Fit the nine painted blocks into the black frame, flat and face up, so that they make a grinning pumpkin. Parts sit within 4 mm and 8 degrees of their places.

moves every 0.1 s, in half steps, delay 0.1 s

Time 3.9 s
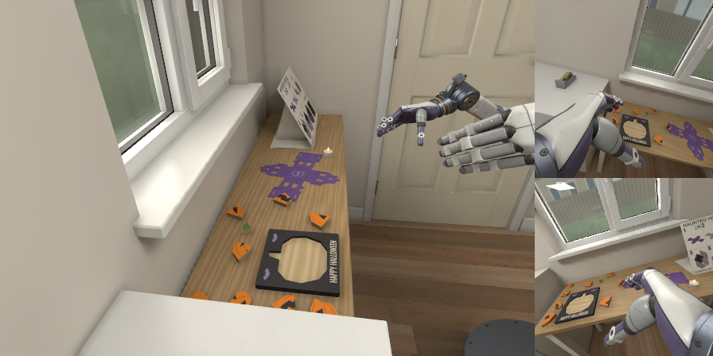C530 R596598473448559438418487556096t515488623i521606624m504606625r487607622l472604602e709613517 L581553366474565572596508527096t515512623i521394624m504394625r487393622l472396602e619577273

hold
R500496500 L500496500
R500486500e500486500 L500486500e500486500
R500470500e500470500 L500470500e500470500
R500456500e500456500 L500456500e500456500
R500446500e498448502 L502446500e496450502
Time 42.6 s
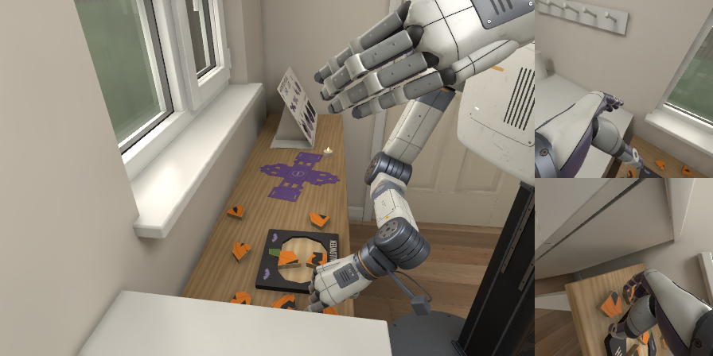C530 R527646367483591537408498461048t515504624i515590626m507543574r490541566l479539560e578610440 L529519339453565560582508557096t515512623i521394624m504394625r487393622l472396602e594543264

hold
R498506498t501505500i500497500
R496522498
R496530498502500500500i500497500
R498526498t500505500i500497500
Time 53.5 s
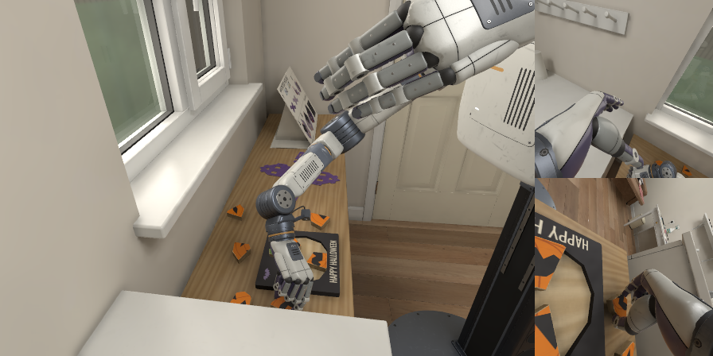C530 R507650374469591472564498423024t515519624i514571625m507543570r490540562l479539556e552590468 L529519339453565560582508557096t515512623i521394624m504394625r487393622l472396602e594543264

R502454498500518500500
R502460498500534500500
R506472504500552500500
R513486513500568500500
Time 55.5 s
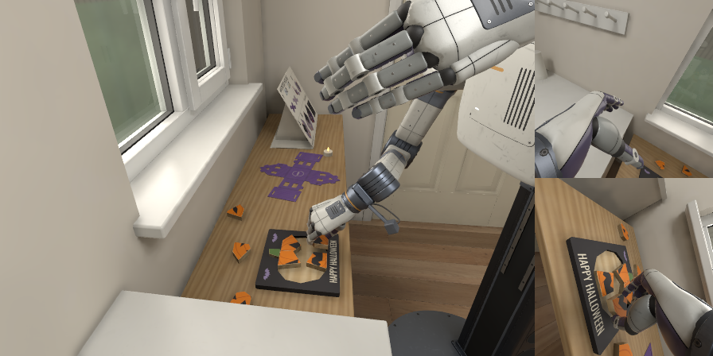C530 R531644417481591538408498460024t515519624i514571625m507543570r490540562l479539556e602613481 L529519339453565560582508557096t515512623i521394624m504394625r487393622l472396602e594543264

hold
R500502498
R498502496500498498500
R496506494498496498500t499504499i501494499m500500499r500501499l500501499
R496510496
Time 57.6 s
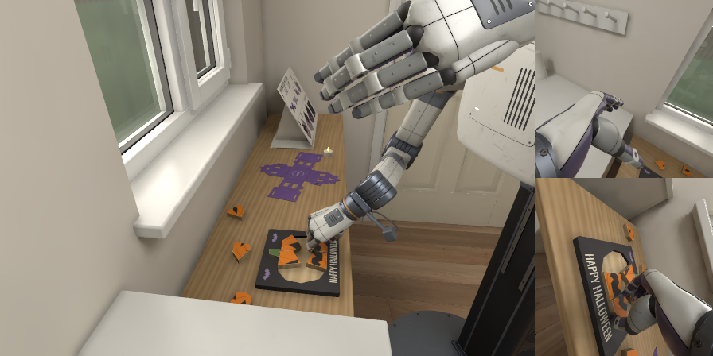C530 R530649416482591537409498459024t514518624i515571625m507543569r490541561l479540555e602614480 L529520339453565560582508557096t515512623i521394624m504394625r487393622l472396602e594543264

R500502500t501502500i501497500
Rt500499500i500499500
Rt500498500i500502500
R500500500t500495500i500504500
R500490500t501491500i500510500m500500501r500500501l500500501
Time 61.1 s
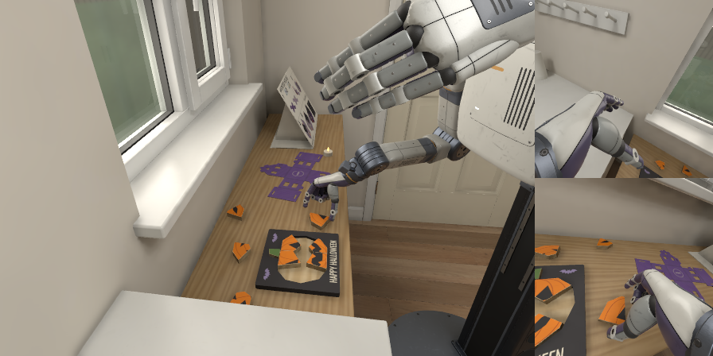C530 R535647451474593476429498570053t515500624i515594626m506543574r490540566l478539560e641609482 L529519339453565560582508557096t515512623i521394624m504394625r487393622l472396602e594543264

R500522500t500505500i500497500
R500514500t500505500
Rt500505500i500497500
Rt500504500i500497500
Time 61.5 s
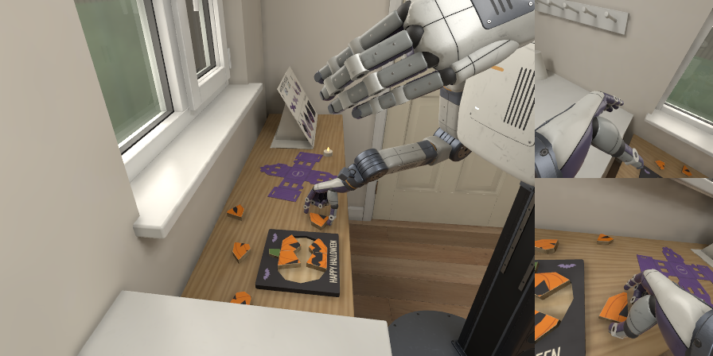C530 R535651451474593476429498570045t515506624i515590626m506543574r490540566l478539560e641609481 L529519339453565560582508557096t515512623i521394624m504394625r487393622l472396602e594543264

Rt500504500
Rt500504500i500497500
Rt500504500i500497500
Rt500504500
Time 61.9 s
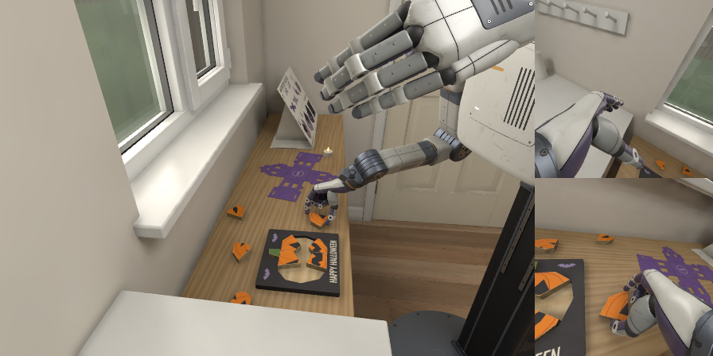C530 R535651451474593476429498570038t515512624i515586626m506543574r490540566l478539560e641609481 L529519339453565560582508557096t515512623i521394624m504394625r487393622l472396602e594543264

Ri500497500
Rt500501500i500498500
Rm500500498r500500498l500500498
Rt501502500i501497500m500500497r500500497
R500494500l501500497
R500482500t500503500m500500497r500500497e495498510
R498468496500498500500r500501498
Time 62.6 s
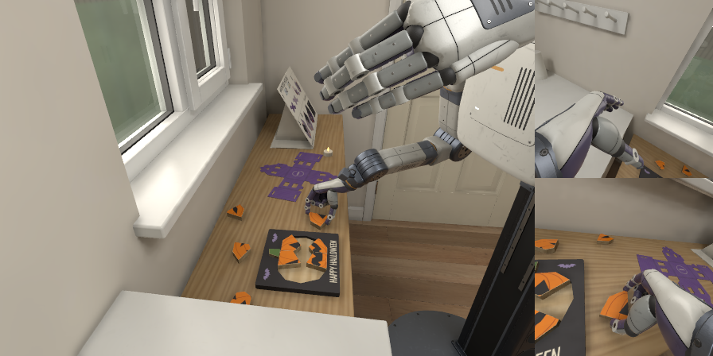C530 R535649451474593476429498570037t515512624i515585626m506543570r490540562l479539557e641609482 L529520339453565560582508557096t515512623i521394624m504394625r487393622l472396602e594543264

R495458490500496500500
R488456475500492500500l500500499
R477460452500486500500
R462470422500478500500
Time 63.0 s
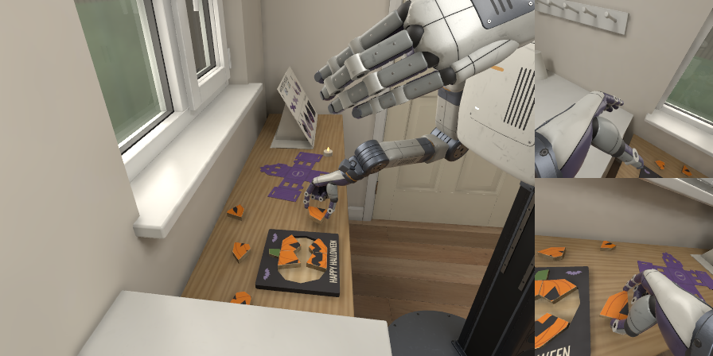C530 R533642446475593475425498566037t515512625i516585626m506543569r490541562l479539556e636610482 L529519339453565560582508557096t515512623i521394624m504394625r487393622l472396602e594543264

R451486401500472500500e422530469
R444496386500468500500e411528462
R442500382500466500500e409524456
R441500380500466500500e410518450
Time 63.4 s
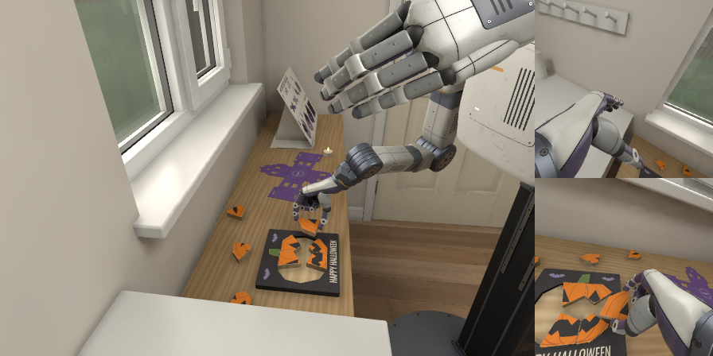C530 R522640425480594471413498550037t515512625i516585626m506543569r490541562l479539556e620616475 L529519339453565560582508557096t515512623i521394624m504394625r487393622l472396602e594543264

R444500382500466500500e412514448
R448504389498470500500e418506452
R455510405498474500500e420498474
R467518434498482500500e435492494
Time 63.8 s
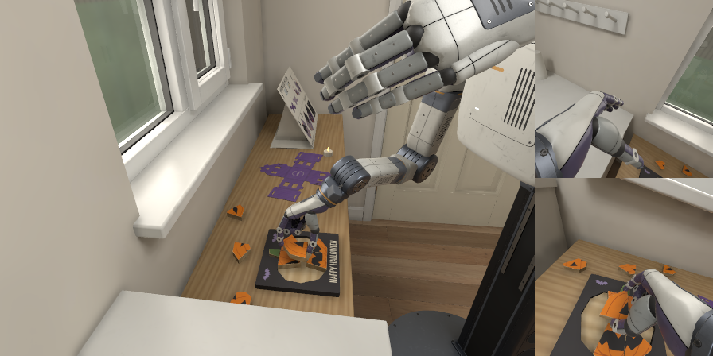C530 R513641404487594467405498531037t515512625i516585626m506543569r490541562l479539556e604617466 L529519339453565560582508557096t515512623i521394624m504394625r487393622l472396602e594543264

R479520461500488500500e458494503
R491518481t501503500i499497500
hold
hold
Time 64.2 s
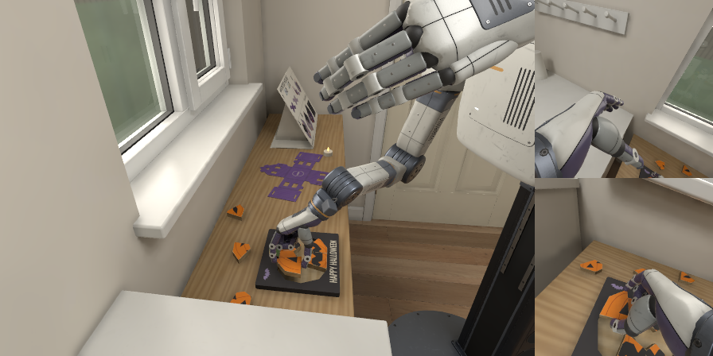C530 R510644398489594467404498526037t515512625i515585626m506543569r490541562l479539556e598617465 L529519339453565560582508557096t515512623i521394624m504394625r487393622l472396602e594543264

hold
hold
R502504502498498500500
R504508502496496500500
R502512504
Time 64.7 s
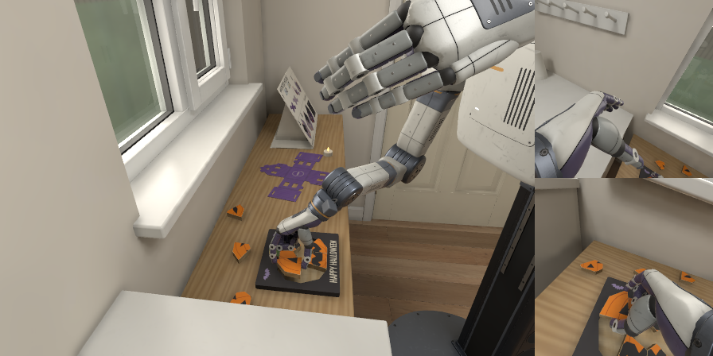C530 R510645398489593465403498525037t515512625i514585626m506543569r490541562l479539556e599617466 L529519339453565560582508557096t515512623i521394624m504394625r487393622l472396602e594543264

R500512502
R500510500
R502508500
R502506502
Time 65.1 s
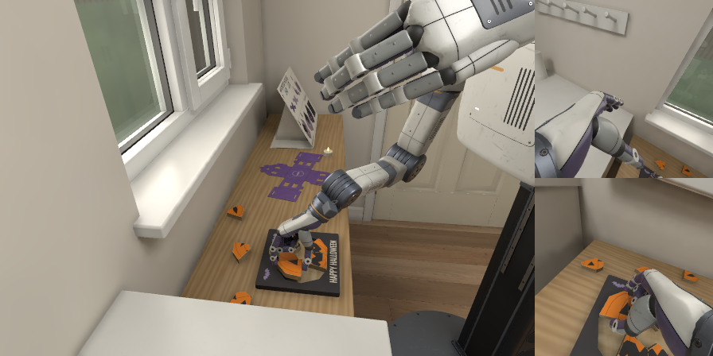C530 R510647398489593465403498525037t515512625i514585626m506543569r490541562l479539556e599617467 L529519339453565560582508557096t515512623i521394624m504394625r487393622l472396602e594543264

R502504504
hold
R500502502
R500506500t499504500i501497500
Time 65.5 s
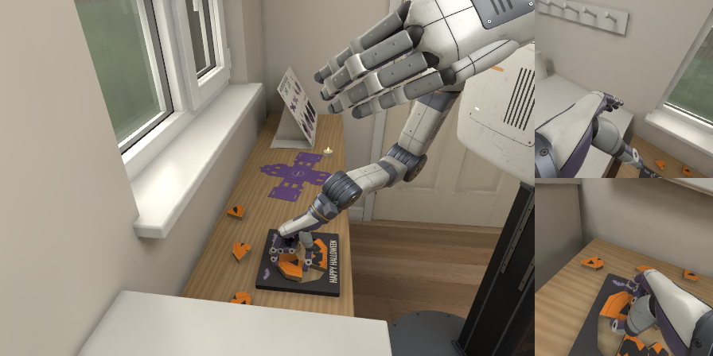C530 R511647399489593465403498525037t515512625i514585626m506543569r490541562l479539556e600617467 L529519339453565560582508557096t515512623i521394624m504394625r487393622l472396602e594543264

R500508500
R500508500
R500506500
R498504500
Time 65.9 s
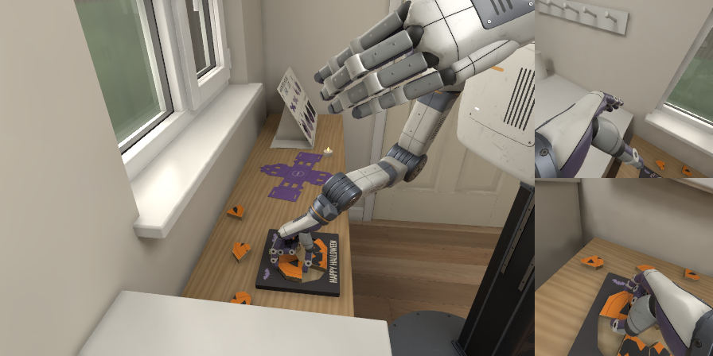C530 R511649399490593465403498525037t515512625i515585626m506543569r490541562l479539556e600617467 L529519339453565560582508557096t515512623i521394624m504394625r487393622l472396602e594543264

hold
R496500498
hold
hold
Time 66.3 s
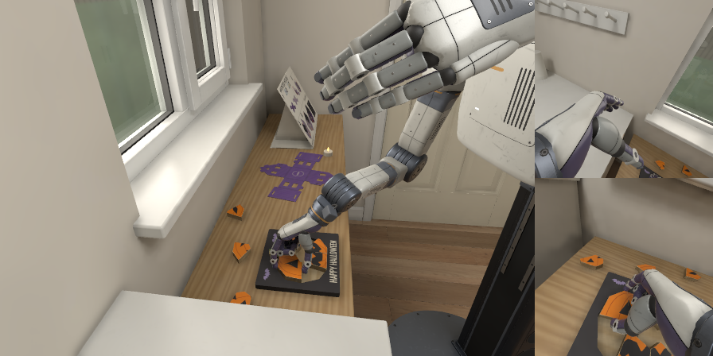C530 R510649399490593465403498525037t515512625i515585626m506543569r490541562l479539556e600617467 L529519339453565560582508557096t515512623i521394624m504394625r487393622l472396602e594543264

hold
Rt500502500i500498500
Rt500501500i500499500
Rt500499500i500501500
R500498500t500497500i500503500
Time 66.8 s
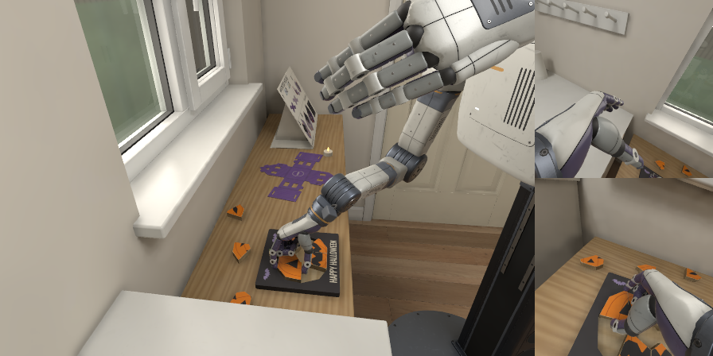C530 R510649399489593465403498525038t514511625i515586626m506543569r490541562l479539556e600617467 L529519339453565560582508557096t515512623i521394624m504394625r487393622l472396602e594543264

R500488500t500495500i500505500
R500476500t500490500i500508500m500500502r500500502l500500502
R494462502500498500500i500505500m500500504
R488458507500494500500
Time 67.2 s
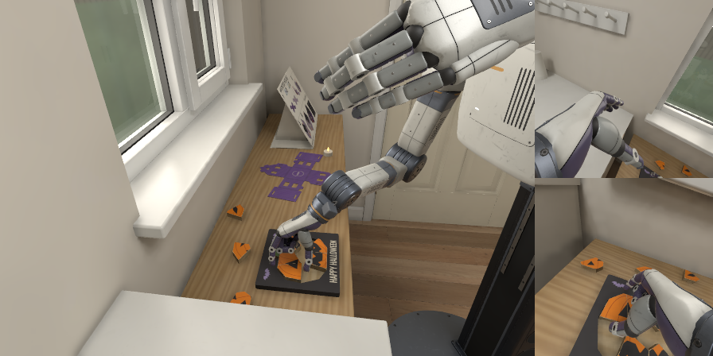C530 R510645399490593465403498524050t514503625i515593626m506543571r490541563l479539557e599617467 L529519339453565560582508557096t515512623i521394624m504394625r487393622l472396602e594543264

R469466520500482500500t501498500m500500503r500500502l500500502
R452480531498472500500
R427492545496458500500
R412498554494448500500r500499501
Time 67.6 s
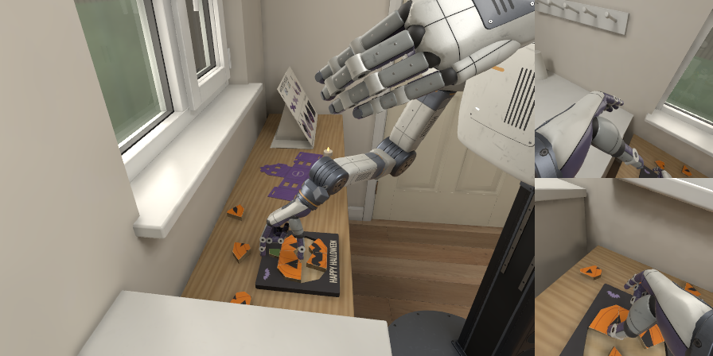C530 R502641404496593463400498507052t515501625i515593626m506543574r490541565l478539559e589612475 L529519339453565560582508557096t515512623i521394624m504394625r487393622l472396602e594543264

R402498563492444501500
R402500563492444499500
R416510554494452498500
R431522543494462500500
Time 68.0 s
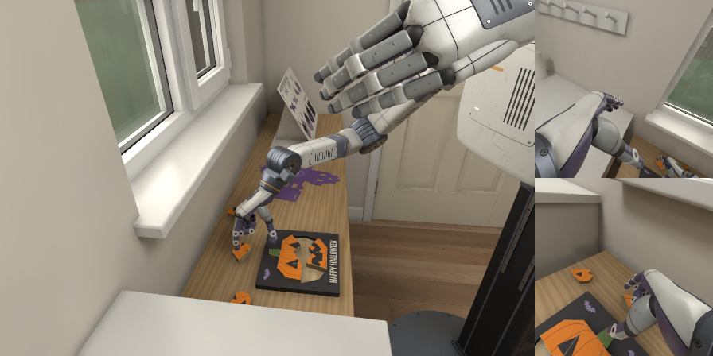C530 R484641415511591460404499471052t515501625i515593626m506543574r490540566l478539559e571599487 L529519339453565560582508557096t515512623i521394624m504394625r487393622l472396602e594543264

R458528527496476500500
R475524516498488500500
hold
hold
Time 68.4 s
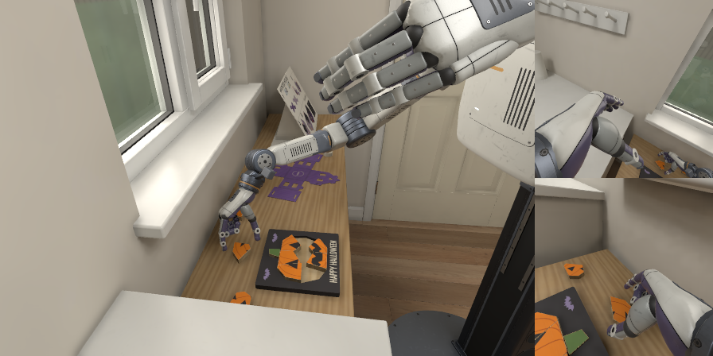C530 R478646419516590460408498460052t515501625i515593626m506543574r490540566l478539559e566596485 L529519339453565560582508557096t515512623i521394624m504394625r487393622l472396602e594543264

R500500500500500502500
hold
hold
hold
R500516500500500498500t500503500i500496500
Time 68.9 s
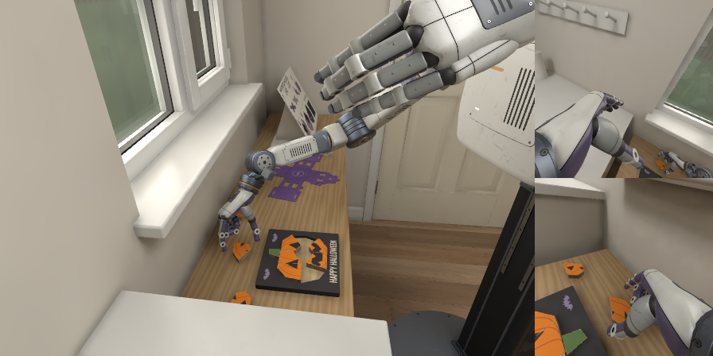C530 R478646419515590460408498460052t515501625i515593626m506543574r490540566l478539559e566596485 L529519339453565560582508557096t515512623i521394624m504394625r487393622l472396602e594543264

R502530500
R502534498t500503500i500496500
R500526500t500503500i500496500
R500514500t500503500i500496500
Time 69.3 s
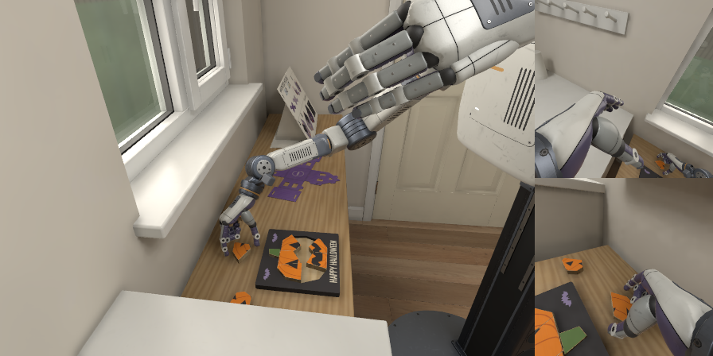C530 R478651419516590460408498460047t515504625i515588626m506543574r490540566l478539559e566597483 L529520339453565560582508557096t515512623i521394624m504394625r487393622l472396602e594543264

Rt500503500i500496500
Rt500503500i500496500
Rt500503500i500496500
Rt500503500i500496500
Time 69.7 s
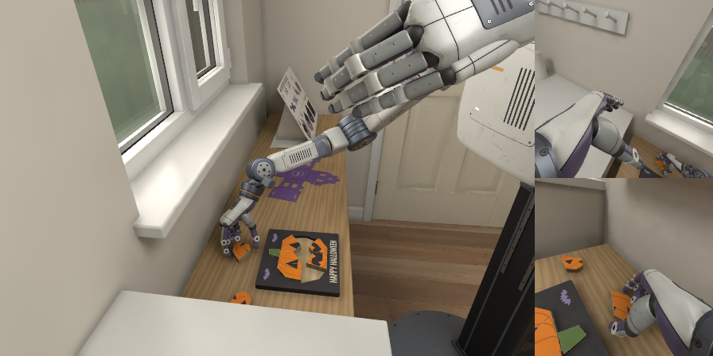C530 R478652419516590460408498460040t515508625i515582626m506543574r490540566l478539559e566597483 L529519339453565560582508557096t515512623i521394624m504394625r487393622l472396602e594543264

Rt500503500i500495500
Rt500503500i500495500
Rt500503500i500495500
Rt500503500i500495500
Rt500504500i500495500
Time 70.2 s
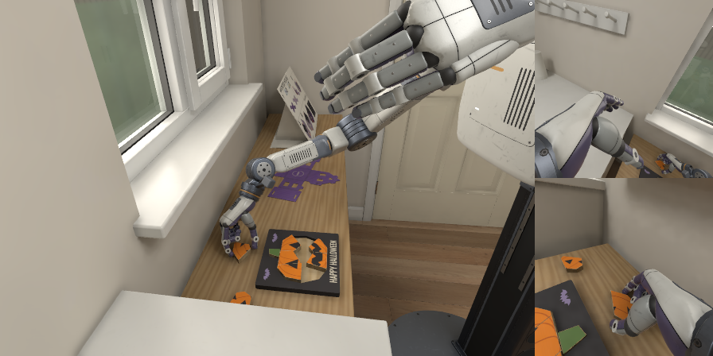C530 R478652419516590460408498460033t515512625i515576626m506543574r490540566l478539559e566597483 L529519339453565560582508557096t515512623i521394624m504394625r487393622l472396602e594543264

Rt500504500i500494500
Rt500504500i500497500
Ri500496499m500500499
Rm500500498r500500498l501500498
Rt500505499i500494499m500500497r500500497
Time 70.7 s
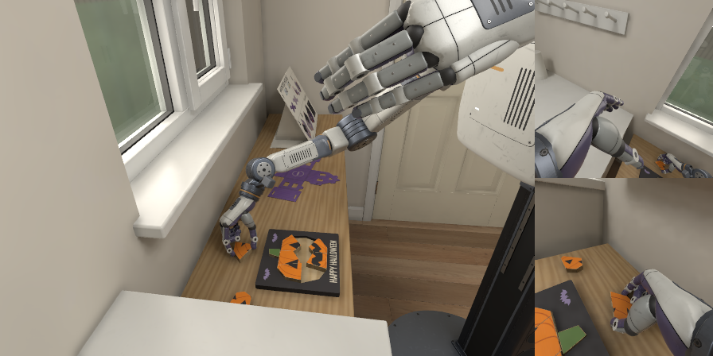C530 R478652419516590460408498460030t515513625i515573625m506543573r490540565l479539559e566597483 L529519339453565560582508557096t515512623i521394624m504394625r487393622l472396602e594543264

R500494500m500500497l500500498
R500484500
R502468500m500500498r500501498l500500499
R506456500500504500500
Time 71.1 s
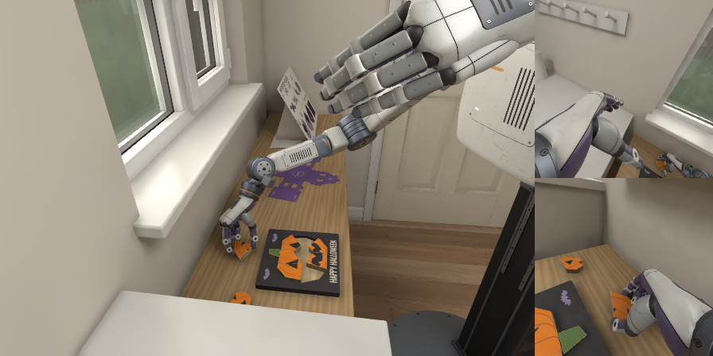C530 R478650419516590460408498460029t515513624i515573625m506543570r490540563l478539557e566597484 L529519339453565560582508557096t515512623i521394624m504394625r487393622l472396602e594543264

R516454503500516500500
R532460506500532498500
R551474508500550498500
R565486509500566500500
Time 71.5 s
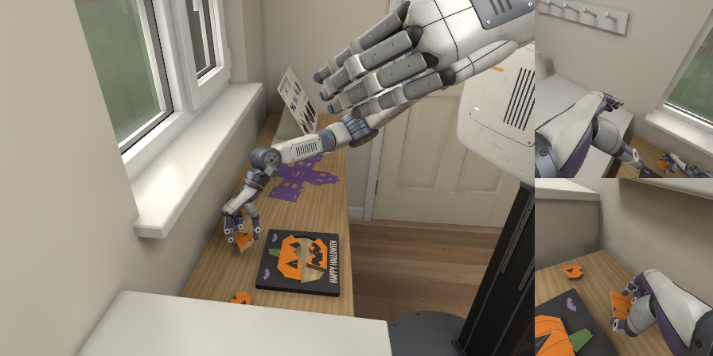C530 R482641419510590458404499474029t515513624i515573625m506543569r490541561l479539556e573598490 L529520339453565560582507557096t515512623i521394624m504394625r487393622l472396602e594543264

R577496509500576500500
R581498510500582500500
R581500510500584500500
R581502510500586500500
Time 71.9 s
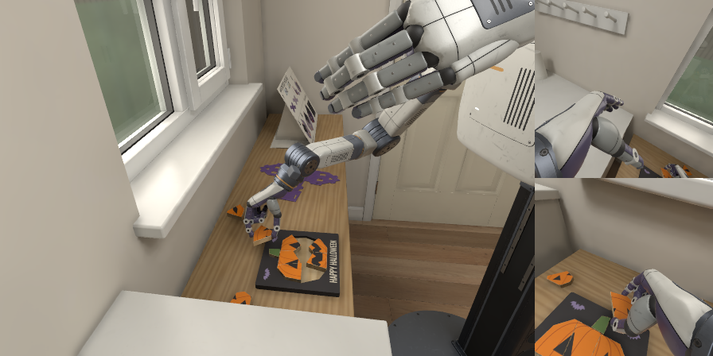C530 R496640422489590458403499524029t515513624i515573625m506543569r490541561l479539556e595611484 L529519339453565560582508557096t515512623i521394624m504394625r487393622l472396602e594543264

R581502510500586500500
R581502508502586500500e570530415
R579502505502586498500e526514448
R570502503502586498500e495508458
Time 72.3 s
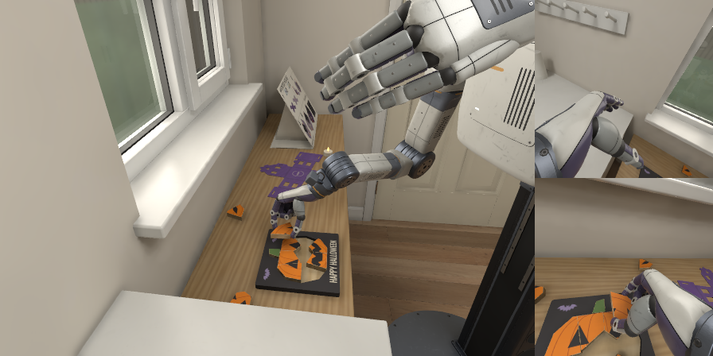C530 R511640424467590471432498573029t515513624i515573625m506543569r490541561l479539556e609617469 L529519339453565560582508557096t515512623i521394624m504394625r487393622l472396602e594543264

R554502502502584498500e491510430
R540502497502582498500e493510400
R524506492502574498500e489506395
R511516491500562498500e478500413
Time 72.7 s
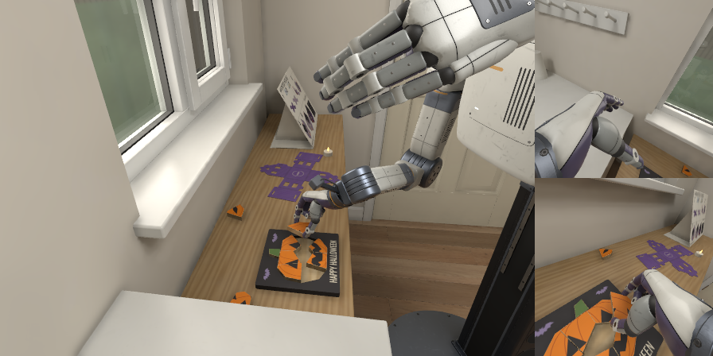C530 R521640426457590493481499598029t515513624i515573625m506543569r490541561l479539556e608619453 L529519339453565560582508557096t515512623i521394624m504394625r487393622l472396602e594543264

R503522492500546498500e474496446
R500524496500528498500
R500518498500514498500
hold
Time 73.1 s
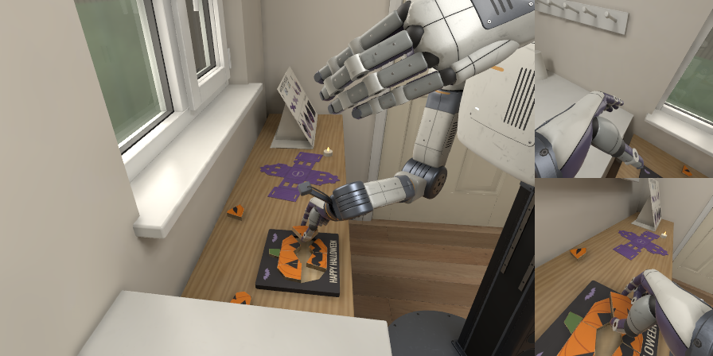C530 R521644425457590505509499600029t515513624i515573625m506543569r490541561l479539556e605618445 L529520339453565560582507557096t515512623i521394624m504394625r487393622l472396602e594543264

hold
R500500500
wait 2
R500504502502502498500e492500505
R500508504502504498500e487500509
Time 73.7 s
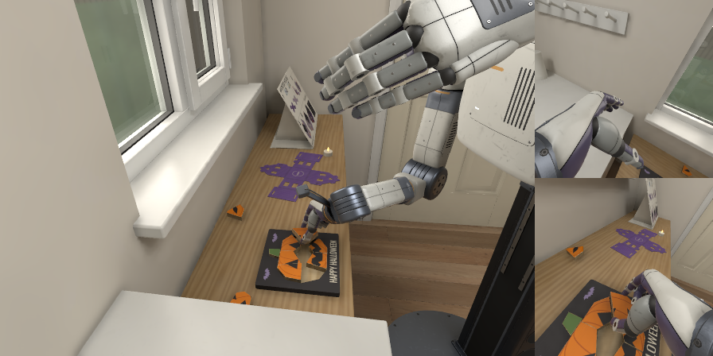C530 R521645425458591506510499599029t515513624i515573625m506543569r490541561l479539556e604618445 L529520339453565560582508557096t515512623i521394624m504394625r487393622l472396602e594543264

R498510504
R498512502
R500510500
R500508500
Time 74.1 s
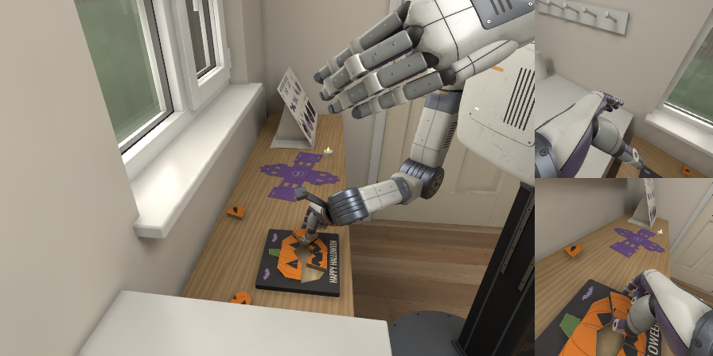C530 R521647426459591507512498599029t515513624i515573625m506543569r490541561l479539556e603618446 L529520339453565560582508557096t515512623i521394624m504394625r487393622l472396602e594543264

R500504496
R498502494
R500502494
R500502498
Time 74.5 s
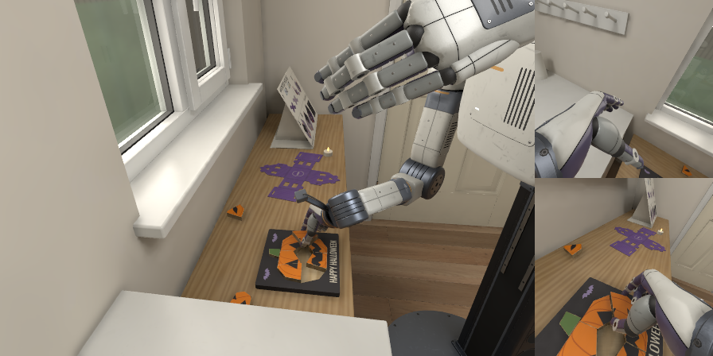C530 R521647425459591507512498599029t515513624i515573625m506543569r490541561l479539556e603618446 L529519339453565560582508557096t515512623i521394624m504394625r487393622l472396602e594543264

R500504500
hold
R500502500
Rt499504500
